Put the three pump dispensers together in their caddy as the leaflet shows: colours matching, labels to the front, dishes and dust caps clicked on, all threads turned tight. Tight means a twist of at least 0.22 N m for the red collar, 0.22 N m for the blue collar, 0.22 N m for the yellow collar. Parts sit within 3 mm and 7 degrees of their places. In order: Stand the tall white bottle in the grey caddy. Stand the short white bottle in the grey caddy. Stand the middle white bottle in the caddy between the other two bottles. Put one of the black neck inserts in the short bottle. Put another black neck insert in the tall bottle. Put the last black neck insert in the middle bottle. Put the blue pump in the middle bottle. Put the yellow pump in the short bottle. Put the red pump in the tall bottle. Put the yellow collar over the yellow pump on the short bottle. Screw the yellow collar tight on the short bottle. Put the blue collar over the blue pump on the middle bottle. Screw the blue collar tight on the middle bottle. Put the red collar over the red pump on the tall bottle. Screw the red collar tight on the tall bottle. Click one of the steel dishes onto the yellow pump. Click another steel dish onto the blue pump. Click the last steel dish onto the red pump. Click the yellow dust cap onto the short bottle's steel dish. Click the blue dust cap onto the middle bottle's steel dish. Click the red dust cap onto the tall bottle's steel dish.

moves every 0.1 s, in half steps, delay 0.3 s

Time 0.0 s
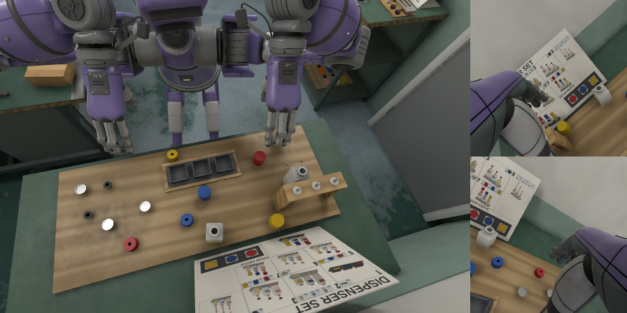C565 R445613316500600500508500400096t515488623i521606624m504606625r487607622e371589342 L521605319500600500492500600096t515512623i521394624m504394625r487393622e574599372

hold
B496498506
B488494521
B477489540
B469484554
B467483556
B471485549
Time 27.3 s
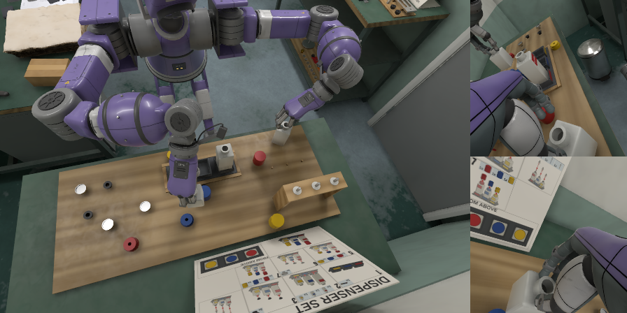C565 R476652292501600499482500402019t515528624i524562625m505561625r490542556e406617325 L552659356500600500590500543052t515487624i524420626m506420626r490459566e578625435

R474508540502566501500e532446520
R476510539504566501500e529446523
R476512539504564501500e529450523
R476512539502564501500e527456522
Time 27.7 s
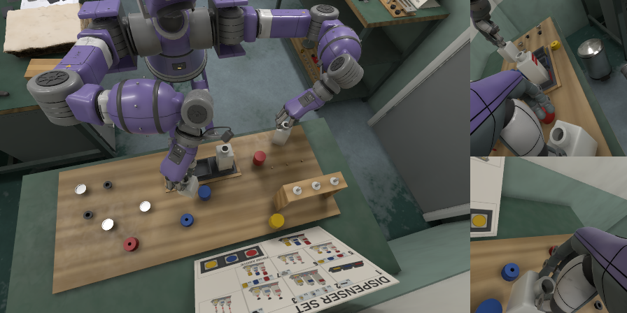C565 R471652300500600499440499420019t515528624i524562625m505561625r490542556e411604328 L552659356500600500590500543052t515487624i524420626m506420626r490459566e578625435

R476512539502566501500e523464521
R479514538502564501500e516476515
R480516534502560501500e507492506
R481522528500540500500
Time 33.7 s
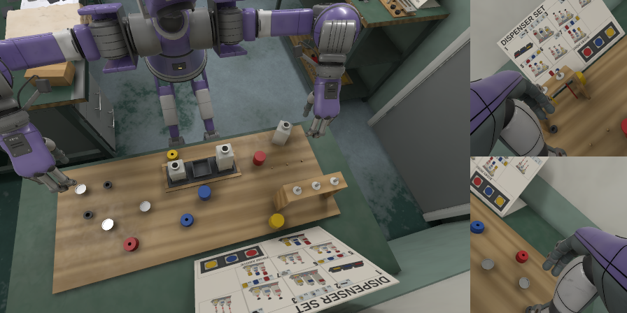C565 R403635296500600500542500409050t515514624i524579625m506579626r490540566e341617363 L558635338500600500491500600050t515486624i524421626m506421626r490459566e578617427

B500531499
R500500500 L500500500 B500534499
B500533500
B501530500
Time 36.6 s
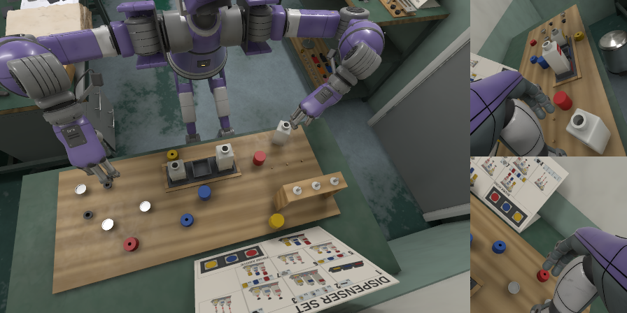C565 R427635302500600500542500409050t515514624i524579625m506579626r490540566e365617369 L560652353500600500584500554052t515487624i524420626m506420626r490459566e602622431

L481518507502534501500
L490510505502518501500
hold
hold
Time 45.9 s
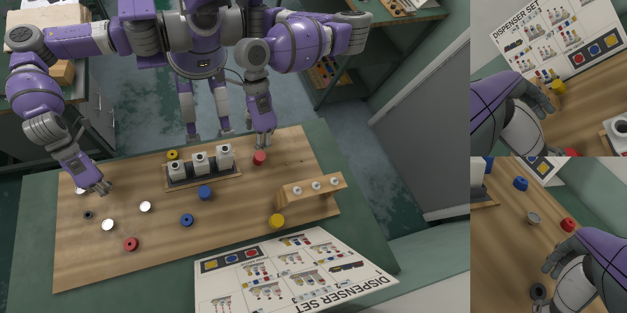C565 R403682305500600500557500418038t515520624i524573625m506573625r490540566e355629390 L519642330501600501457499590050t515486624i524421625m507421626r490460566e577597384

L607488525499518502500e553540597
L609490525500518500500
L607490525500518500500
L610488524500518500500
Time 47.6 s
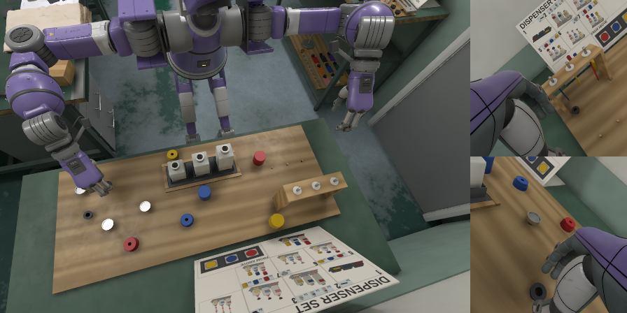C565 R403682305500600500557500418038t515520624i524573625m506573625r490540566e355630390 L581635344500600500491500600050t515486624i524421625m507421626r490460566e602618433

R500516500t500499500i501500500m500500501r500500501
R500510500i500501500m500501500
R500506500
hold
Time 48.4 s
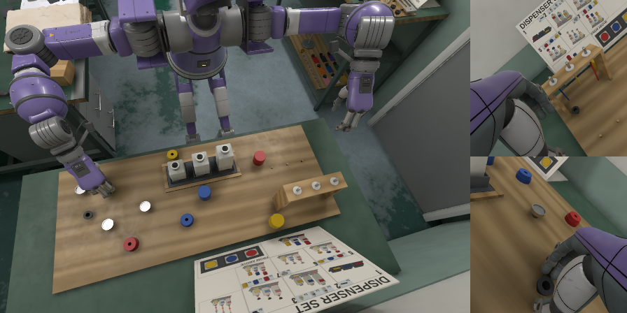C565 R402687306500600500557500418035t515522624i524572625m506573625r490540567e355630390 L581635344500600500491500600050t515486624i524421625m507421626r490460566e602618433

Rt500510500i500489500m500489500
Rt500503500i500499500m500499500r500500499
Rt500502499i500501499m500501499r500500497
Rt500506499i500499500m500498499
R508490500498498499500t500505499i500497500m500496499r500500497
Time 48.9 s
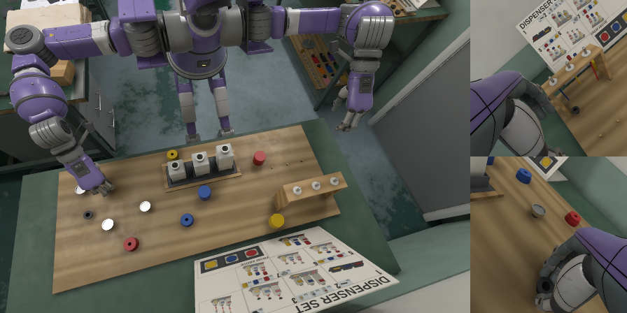C565 R402687306500600500557500418021t515528625i524564626m506564626r490540567e355630390 L581635344500600500491500600050t515486624i524421625m507421626r490460566e602618433

R522470504r500500497
R545452509500496500500r500501498
R571444514500492500500r500501498
R587442517500490500500
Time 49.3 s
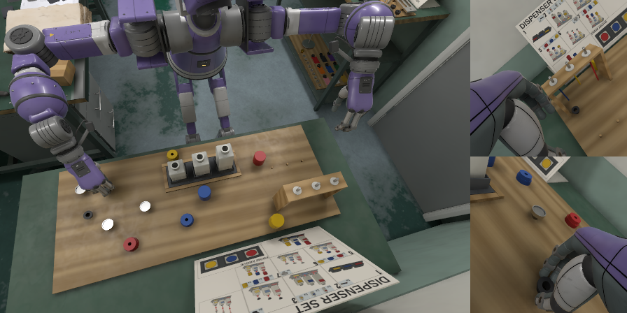C565 R403686306500600500558500419020t515530624i524565626m506565625r490540563e355630390 L581635344500600500491500600050t515486624i524421625m507421626r490460566e602618433

R595438517500490500500
R597438518502490501500
R594442519502490501500
R596446520500490500500e526476441 Le498500499
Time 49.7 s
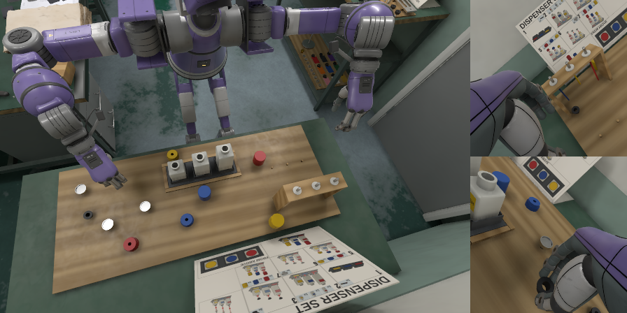C565 R418674309500600499562499422020t515529624i524564626m506565625r490541561e356629387 L581635344500600500491500600050t515486624i524421625m507421626r490460566e602618433

R601450519500492500500e535468435
R601462519500492500500 Le499494504
R602478521501492498500
R587494517501494498500
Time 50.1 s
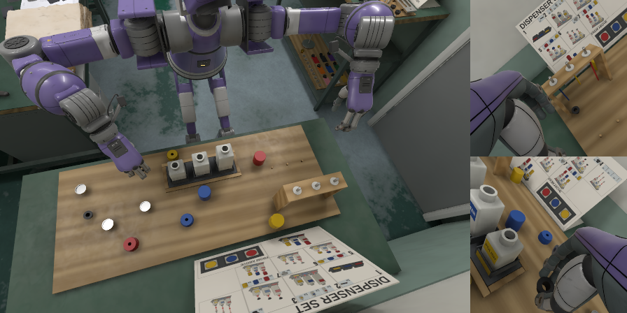C565 R438663312500600500567500426020t515529624i524564626m506565625r490541560e361625375 L581635344500600500491499600050t515486624i524421625m507421626r490460566e602618433

R563512512500496500500
R535518508
R515512504
hold
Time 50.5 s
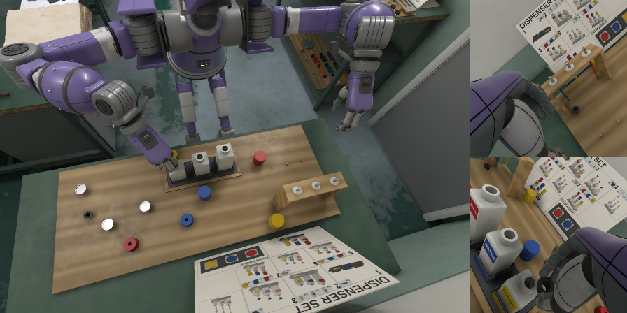C565 R457659316500600500570500429020t515529624i524564626m506565625r490541560e369619362 L581635344500600500491500600050t515486624i524421625m507421626r490460566e602617433

hold
hold
hold
R495504496510500488500
R492508493519500476500
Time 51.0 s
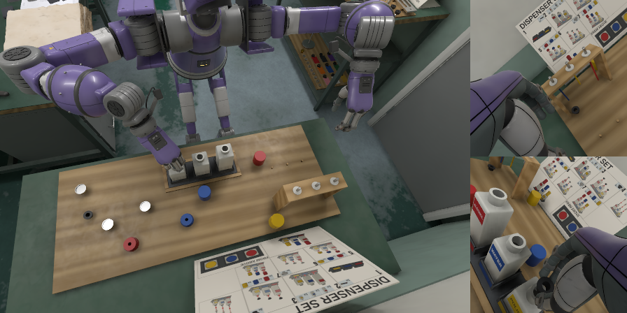C565 R460661317500600500571500429020t515529624i524564626m506565625r490541560e372619359 L581635344500600500491500600050t515486624i524421625m507421626r490460566e602617433

R492512493524500474500
R493512494521500477500
R497510497512500487500
R499508498
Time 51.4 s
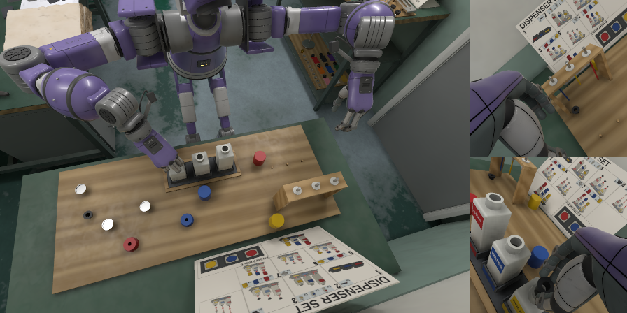C565 R459662316510599508571499429020t515529624i524564626m506565625r490541560e370621361 L581635344500600500491500600050t515486624i524421625m507421626r490460566e602617433

R499506498
R497504497499500502500
R498502499493500508500
R503502503485500516500
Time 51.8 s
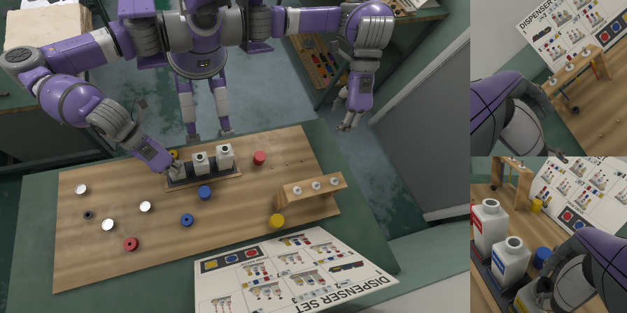C565 R459664316518597516571499429020t515529624i524564626m506565625r490541560e368623362 L581635344500600500491500600050t515486624i524421625m507421626r490460566e602617433

R508504507479500521500
R508504507480500519500
R503502505486500513500
hold
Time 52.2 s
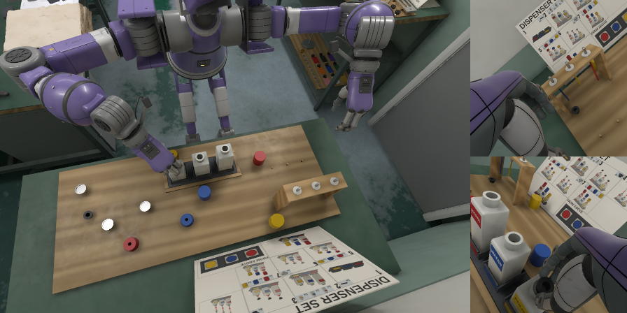C565 R459664316512599511571499430020t515529624i524564626m506565625r490541560e369623362 L581635344500600500491500600050t515486624i524421625m507421626r490460566e602617433

R500500500
Rt501505499i499497499
hold
Lt500503501i499496501m499504498
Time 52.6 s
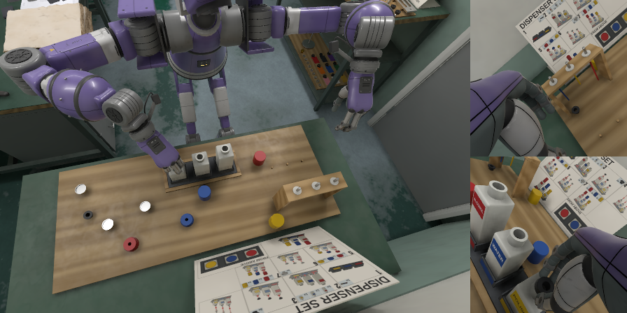C565 R459665316503600501571499430020t515529624i524564626m506565625r490541560e370622360 L581635344500600500491500600050t515486624i524421625m507421626r490460566e602617433

Lt500511501i497487501m498521487
Lt500519500i495482500m499533468
Lt500521498i494482498m501527459
Lt500516497i494487497m501513469
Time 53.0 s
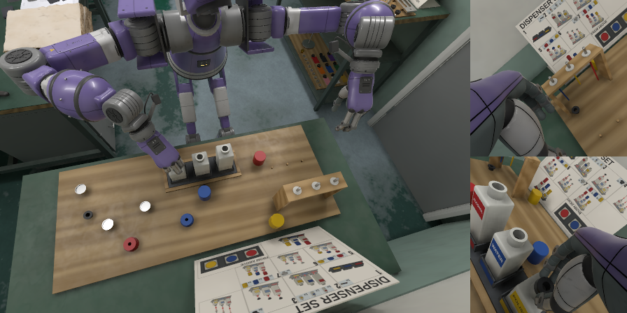C565 R459665316503600501571499430020t516529624i524564625m506565625r490541560e370622360 L581635344500600500491500600052t515488625i523418626m506424624r490460566e602617433

Lt500508498m501501484
Lm500500492
hold
hold
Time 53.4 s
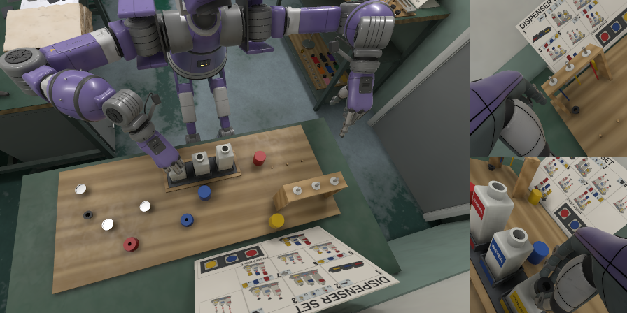C565 R459665316503600501571499430020t516529624i524564625m506565625r490541560e370622360 L581635344500600500491500600069t515511623i516396624m506456581r490460566e602617433

hold
hold
R500500500500498500500t500503500i500499500m500499500 L494522486499510489500t500491502i500510502
R500500500500496500500t500501500 L486546469498522477500t500486502i500515502
Rt500499500i500501500m500501500 L478574454498532464500t500485501i500516501
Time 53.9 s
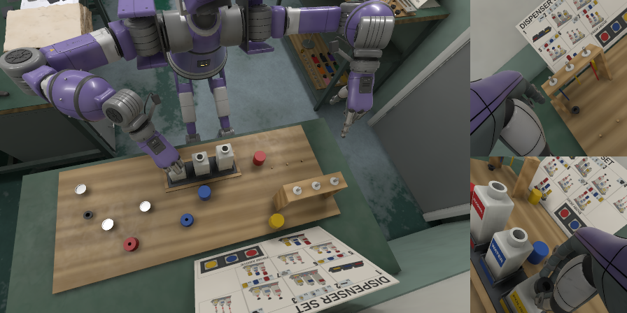C565 R459665316503600501571499430020t516529624i524564625m506565625r490541560e370622360 L581635344500600500491500600072t515512623i515395624m506456575r490460566e602617433

Rt500499500i500501500m500501500 L474590447496540455500t500489500i500511500
Rt500498500i500502500m500502500 L472598446491542452500t500491500i500511500
Rt500497500i500503500m500503500 L473598449487542452500t500489500i500511500
Rt500493500i500507500m500507500r500500501 L475600451484544454500t500490500i500511500e498522472
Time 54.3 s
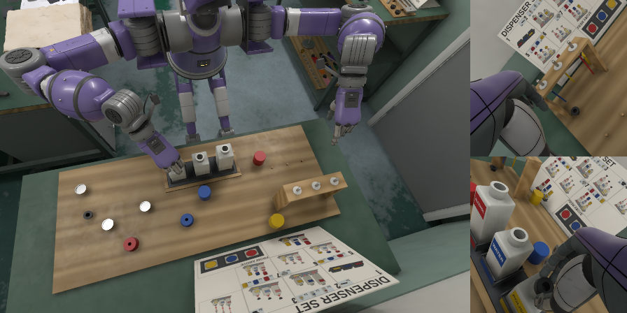C565 R459665316503600501572499431022t516528625i524565626m507565626r490541560e370622360 L579643339514599499504501600051t515499625i515410626m506456575r490460566e602618429

Rr500499503e499492502 L477602452482544455500t500491500i500505500e498526472
Rr500499504 L482600449479542456500t500501500i500503500m500500499e496530470
R498496499i500502500r500500504 L488590449481538463500t501494499i501511498m500500498r500500499
R491480495 L502564451488524478500t500497500i500502500m501500500r500499500
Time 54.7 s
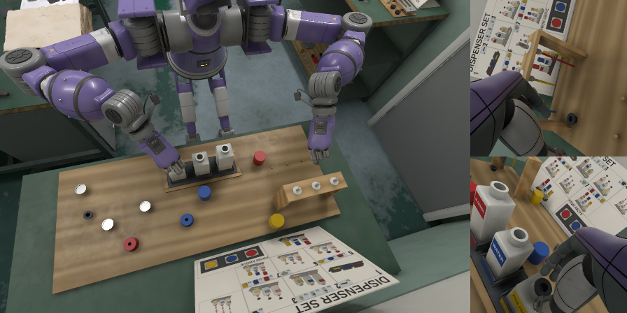C565 R459665316503600501572499431033t515523625i524570626m507571626r490541561e370622360 L575665326546586480538501593030t515485625i515425626m506456575r490460566e602622422

R475462486 L511540455495510490500t500494499i500504499
R444466469r500500501 L510518472t499499500i499496501m500500501r500500501
R416482453
R401506446 L501500498t500501500
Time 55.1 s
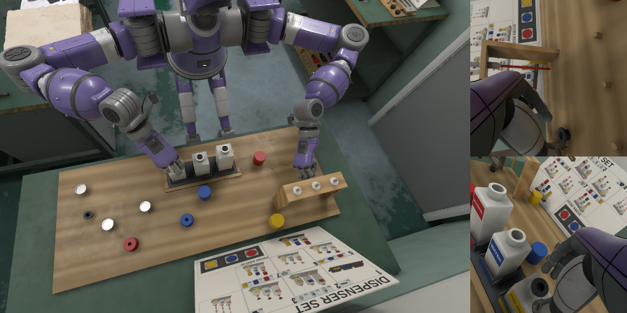C565 R458662315503600501572499431038t515521625i524573626m507573626r490541565e370621360 L574681315557572461557500582022t515480625i516430625m507456574r490460566e600628415

R399520446
R400532444499502502500
R404536445
R403542447
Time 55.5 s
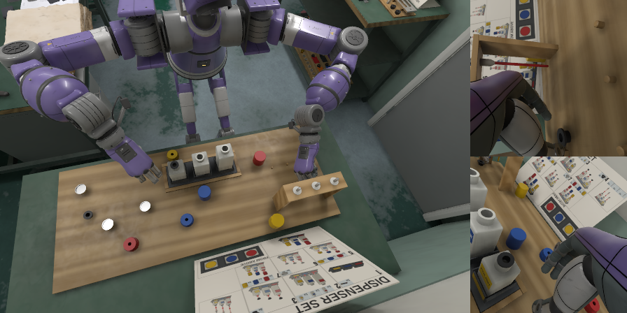C565 R441660306503600501572499431038t515521625i524573626m507573626r490541566e365622367 L574682312557572460557500582023t515479624i515428626m506456574r490460566e600629412

R406544450
R406546450497502503500
R409546448e502502494
R411546449e506500485
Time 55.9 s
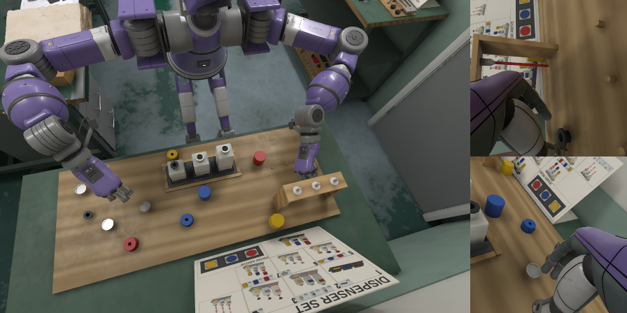C565 R421668295502600502572499430038t515521625i524573626m507573626r490541566e362626372 L575682312557572460557500582023t515480624i515428626m506456574r490460566e600629412

R416542453e511500478
R431536463499502504500
R451524473
R475514486
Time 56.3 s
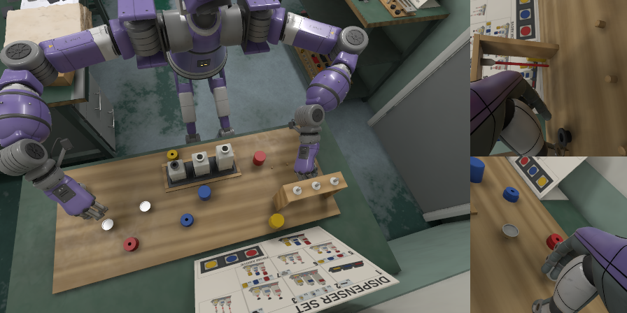C565 R402677285502600501571499430038t515521625i524573626m507573626r490541566e363627371 L575682312557572460557500582023t515480624i515428626m506456574r490460566e600628412

hold
hold
hold
L507508496t500499500
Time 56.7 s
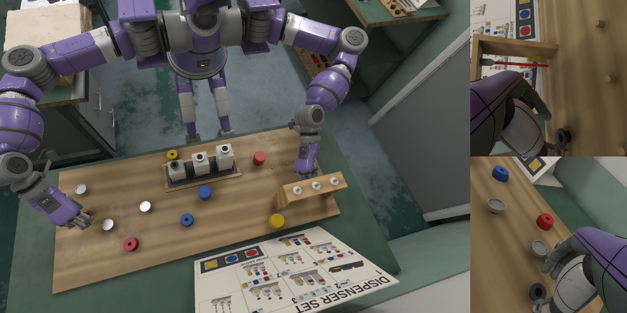C565 R394682280500600500571500429038t515521625i524573626m507573626r490541566e365627368 L574682312557572460557500582023t515480624i515428626m506456574r490460566e600629412

L514518494
L519524491
L518522489
L515516490
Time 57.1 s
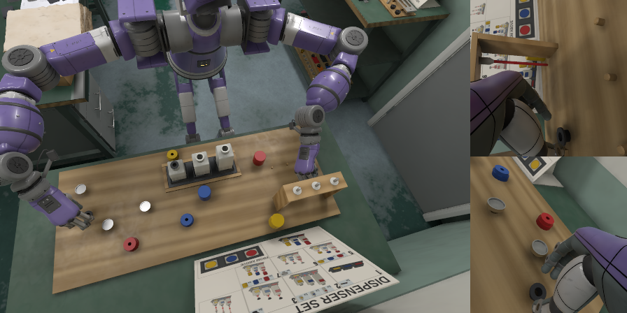C565 R394682280500600500571500429038t515521625i524573626m507573626r490541566e365627368 L575683312557572460557500582022t515479624i515428626m506456574r490460566e600629412

L508510494
hold
hold
hold
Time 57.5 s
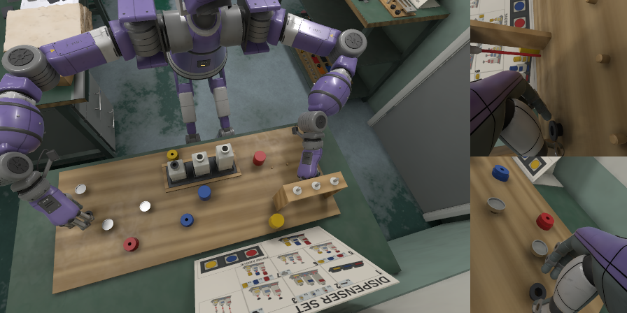C565 R394682280500600500571500429038t515521625i524573626m507573626r490541566e365627368 L579687310557572460557500582022t515479624i515428626m506456574r490460566e599630412

Lt500496500i500507499
hold
Lt500496500i500506500
Lt500496500i500504500
Li500504500
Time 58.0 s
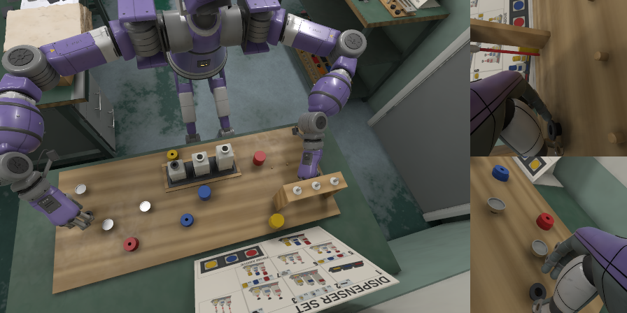C565 R394682280500600500571500429038t515521625i524573626m507573626r490541566e365627368 L579687310557572460557500582018t515477624i515431625m506456574r490460566e599631411

Lt500496500i501505500
Lt500497499i500504499m500500499r500500499
Lm500500497r500500497
L494492505t500494499i500506499
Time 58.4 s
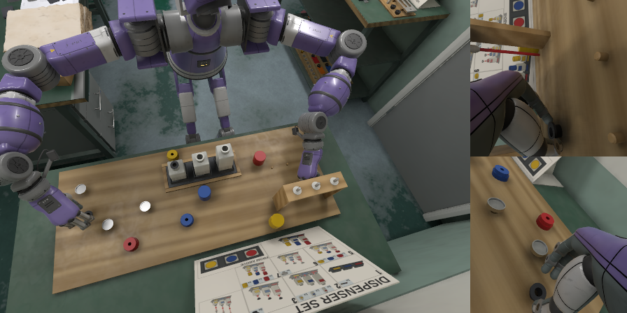C565 R394682280500600500571500429038t515521625i524573626m507573626r490541566e365627368 L579687310557572460557500582013t515474624i515435626m506456574r490460566e599631412

L482478511m500500497r500500497
L471466521m500500497r500500497
L464466531
L451464534
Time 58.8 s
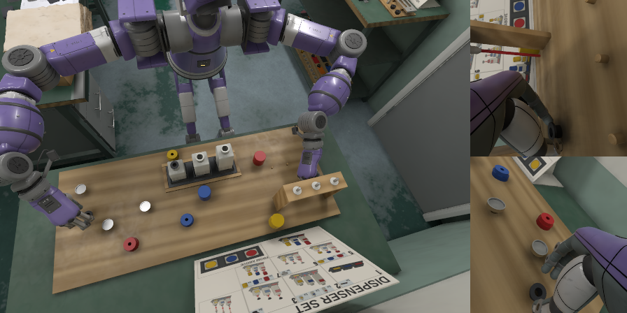C565 R394682280500600500571500429038t515521625i524573626m507573626r490541566e365627368 L578686310557572460557500582012t515473624i515436626m506456571r490460564e599630412

L430456532
L416448525e493476473
L409444519
L406442514
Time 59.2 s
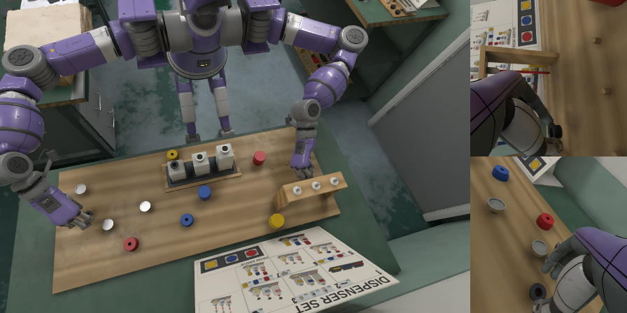C565 R394682280500600500571500429038t515521625i524573626m507573626r490541566e365627368 L571680316557572460557500582012t515473625i515436626m506456569r490460561e600629414

L403440511
L405442512
L405442512e455456426
L403444511e447452424
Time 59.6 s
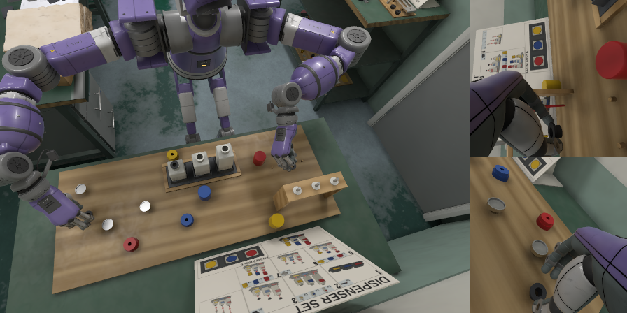C565 R394682280500600500571500429038t515521625i524573626m507573626r490541566e365628368 L553669320557572460557500582012t515473624i515436626m506456569r490460561e597624406

L401446511e439452424
L399452512e430454426
L397456512e421456427
L394468513e414464429
